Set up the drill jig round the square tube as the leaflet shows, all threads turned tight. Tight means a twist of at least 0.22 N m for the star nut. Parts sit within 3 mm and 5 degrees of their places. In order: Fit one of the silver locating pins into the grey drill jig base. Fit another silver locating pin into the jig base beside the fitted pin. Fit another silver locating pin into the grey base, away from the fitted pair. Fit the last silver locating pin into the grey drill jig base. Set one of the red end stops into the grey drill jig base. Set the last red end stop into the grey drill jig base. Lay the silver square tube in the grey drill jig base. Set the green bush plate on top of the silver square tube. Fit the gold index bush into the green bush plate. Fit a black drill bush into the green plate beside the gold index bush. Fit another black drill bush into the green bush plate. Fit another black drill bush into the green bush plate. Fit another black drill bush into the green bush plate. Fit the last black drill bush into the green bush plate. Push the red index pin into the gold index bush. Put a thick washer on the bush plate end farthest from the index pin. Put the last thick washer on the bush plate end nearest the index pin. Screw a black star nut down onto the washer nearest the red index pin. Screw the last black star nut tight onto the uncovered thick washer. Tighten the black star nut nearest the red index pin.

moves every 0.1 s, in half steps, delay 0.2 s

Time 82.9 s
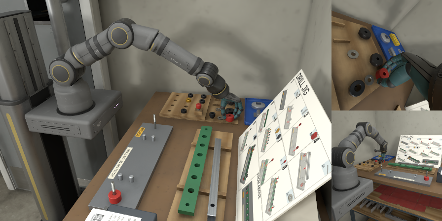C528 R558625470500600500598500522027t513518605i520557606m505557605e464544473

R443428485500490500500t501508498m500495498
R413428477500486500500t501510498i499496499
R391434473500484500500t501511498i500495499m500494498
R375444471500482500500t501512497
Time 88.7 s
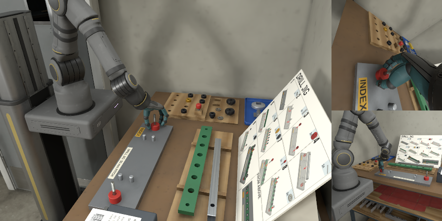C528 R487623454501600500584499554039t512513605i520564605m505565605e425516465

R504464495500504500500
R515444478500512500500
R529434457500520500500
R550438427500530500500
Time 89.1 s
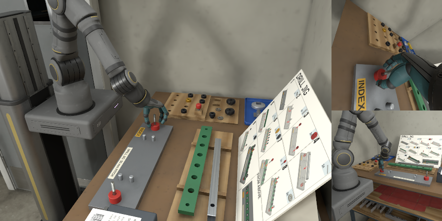C528 R487620454501600500585499553039t512513605i520564605m505565605e424515467

R567450402500536500500
R578466385500538500500
R583476379500540500500
R585484376500540500500
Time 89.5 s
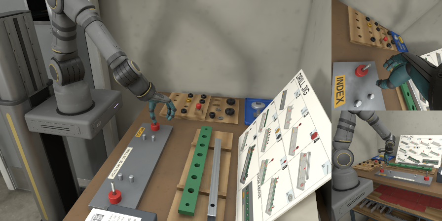C528 R495610443501600500592499539039t512513605i520564605m505565605e423514468

R586488374500542500500
R586490372500542500500
R586492372498542499500
R585494373498542499500
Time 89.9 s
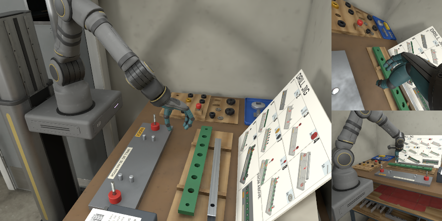C528 R508608424500600501598500519039t512513605i520564605m505565605e431519460

R585496376498542499500
R583500379498540499500
R578508388498538499500
R561526413498532499500
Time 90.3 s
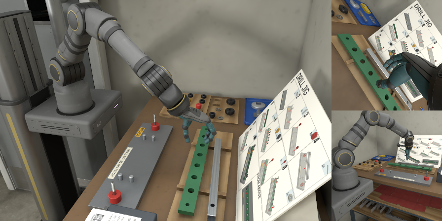C528 R521607404500600501600500496039t512513605i520564605m505565605e441529453

R540542443498524499500
R522546469
R510540487498508499500
R504526495
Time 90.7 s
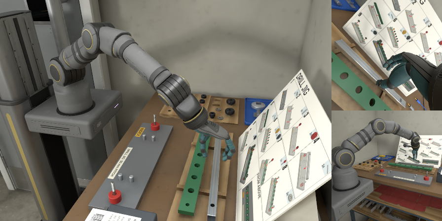C528 R530611391500600501598500480039t512513605i520564605m505565605e450542447

hold
hold
hold
hold
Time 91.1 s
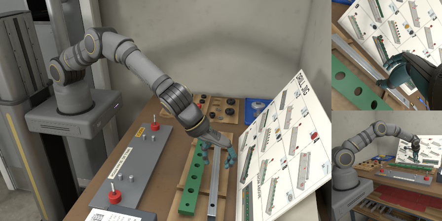C528 R531615390500600500597500477039t512513605i520564605m505565605e452545446

R499512502t500503500i500498500m500497500
R499522502t500504500i500499501m500498500
R499534502t501513498i499495500m500494499
R500536500t500502500i500499500m500499500
R500532500i500499500
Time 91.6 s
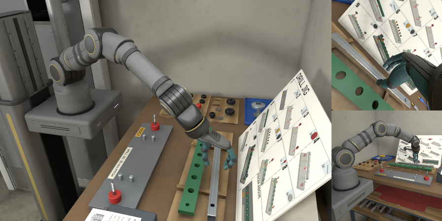C528 R531616390500600500597500477036t512515605i520563605m505563605e452545446

R500524500
R500514500
hold
hold
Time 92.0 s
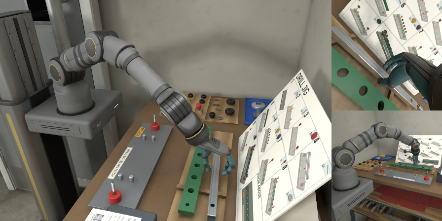C528 R531621390500600500597500477031t512518604i520562605m505562605e452547445

hold
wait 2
Rt500503500i500497500m500498500
Rt500505500i500495500m500495500
Rt500505500i500495500
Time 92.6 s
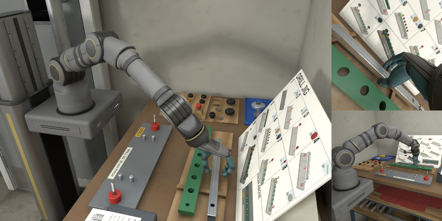C528 R531622390500600500597500477032t512518605i520562605m505562605e452548444

Rt500505500i500495500m500495500
Rt500505500i500495500m500495500
Rt500502500i500495500m500495500
Rt500499500i500494500m500495500
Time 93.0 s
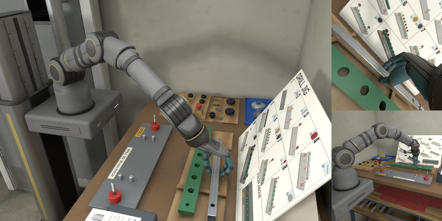C528 R531622390500600500597500477020t513523605i520555605m505556605e452548444

Rt500505498i500497499m500499499
Rt501514496i499495498m500497498
Rt502522493i498493497m500494497
Rt502522493i498491497m500492497
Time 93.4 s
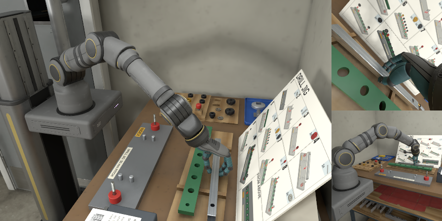C528 R531622390500600500597500477017t512523605i520552606m505553605e452548444

Rm500491496
Ri499490496
Rm499491496
hold
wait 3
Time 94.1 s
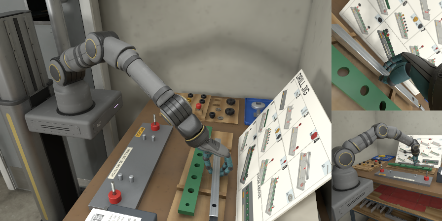C528 R531623390500600500597500477015t512526604i520553605m505553605e452548444

hold
R497498500
hold
hold
R500498500
hold
hold
Rt504520493i498490497
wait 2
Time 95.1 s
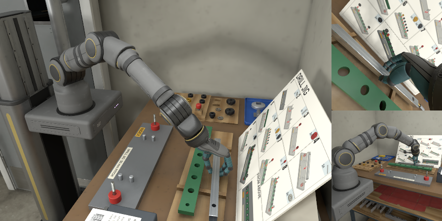C528 R531623390500600500597500477015t512526604i520553605m505553605e452548444

Rt504519493
Rt503519493
hold
hold
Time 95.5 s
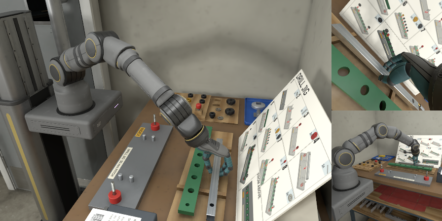C528 R531622390500600500597500477015t514526604i520553605m505553605e452548444

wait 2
R500486500
R499472502
R492454504500506500500
R481446508500514500500e492454532
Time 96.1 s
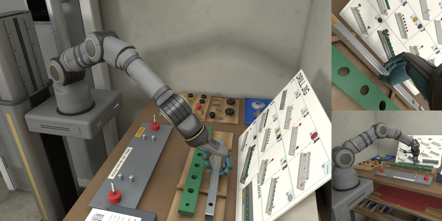C528 R531622390500600500597500477015t514526604i520553605m505553605e452547445

R469446511500526500500
R459454516500538500500
R456466517500546500500
R456476517500550500500
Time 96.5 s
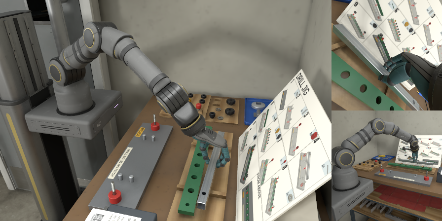C528 R528614391500600500595500469015t514526604i520554605m505553605e451542448

R460482515500552500500
R463486514500552500500
R466488514500552500500
R469490514500554500500
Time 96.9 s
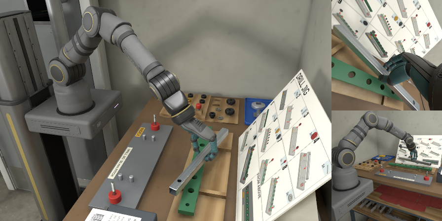C528 R521611394500600500584500445015t514526604i520554605m505553605e449533458

R470490512500554500500
R471492510500554500500
R471494510500552500500
R474494510500552500500
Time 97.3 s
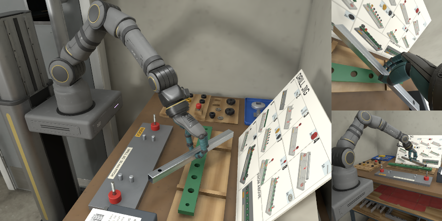C528 R516610396500600500565500424015t514526604i520554605m505553605e451530468

R474492510500552500500
R474492510499554502500
R475492509499554502500
R477494510499554502500
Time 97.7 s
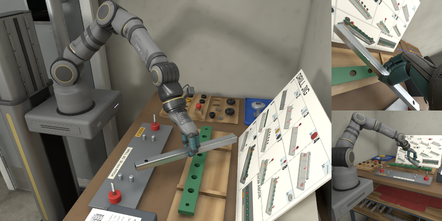C528 R512609398500600500541500409015t514526604i520554605m505553605e456533479

R477494510500552500500
R477496510500552500500
R475496509500552500500
R475496509500554500500
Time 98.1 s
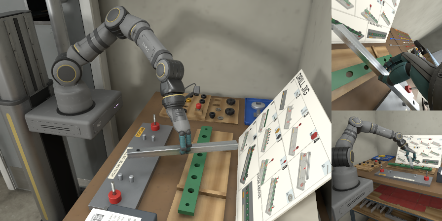C528 R508608399500600500513500401015t514526604i520554605m505553605e460538487

R475496509500554500500
R477496510500552500500e522544517
R475498509499552502500e520542510
R475498509499552502500
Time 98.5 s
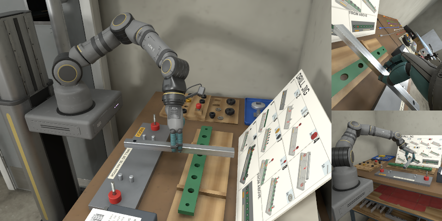C528 R504608401500600500484500401015t514526604i520554605m505553605e463544491

R475498509500552500500
R475496509500552500500
R475496509500554500500
R475496509500554500500
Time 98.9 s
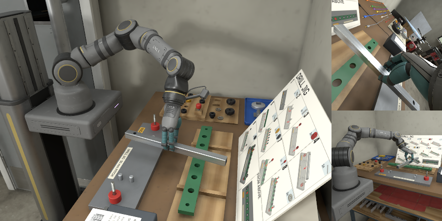C528 R501608402500600500457500410015t514526604i520554605m505553605e466550492

R475498509500552500500
R475496509500552500500
R473498509500552500500
R474496510500552500500
